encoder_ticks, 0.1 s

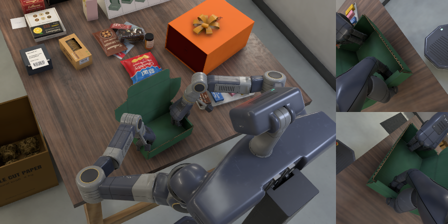R joints 43 69 -95 91 82 -67 -43, 448 -119 57, 3 -25 -97, 2 97 -25, 4, tips 13 36 124, 23 54 122, 6 55 121, -10 43 54, -22 42 51. L joints 40 74 -102 91 87 -61 -46, 440 105 48, 7 27 -96, 8 96 27, 4, tips 13 -34 124, 19 -53 122, 6 -53 122, -10 -44 56, -22 -42 51. Torso joints 691. Base. Camera -190 615 1496, 41 -41 -82, -60 -80 10
2535,2831,964,3081,2985,1285,1559,4,13,36,124,23,54,122,6,55,121,-10,43,54,-22,42,51,2503,2890,887,3084,3036,1350,1524,4,13,-34,124,19,-53,122,6,-53,122,-10,-44,56,-22,-42,51,691,0,0,2048

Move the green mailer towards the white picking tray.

2533,2832,966,3080,2987,1283,1565,0,20,77,101,21,43,116,5,44,115,-10,43,56,-22,42,51,2510,2889,884,3090,3030,1353,1525,0,15,-73,104,20,-39,116,5,-39,112,-10,-43,56,-22,-42,51,691,2,-39,2049
